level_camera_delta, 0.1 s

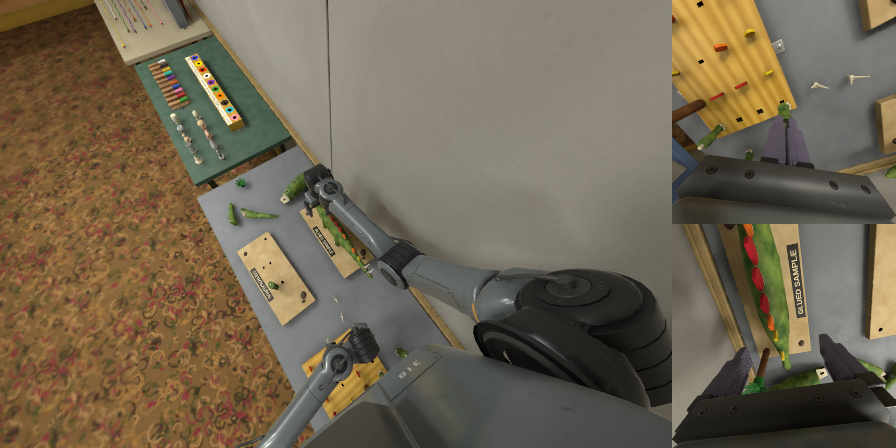R -59 810 390, 0 100 0, -83 0 -56, 94. L 73 875 -83, 0 100 0, -1 0 100, 6. Base. Camera 995, 0 93 36, 100 0 0

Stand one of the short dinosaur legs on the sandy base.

R500500500 L480486514500500500495
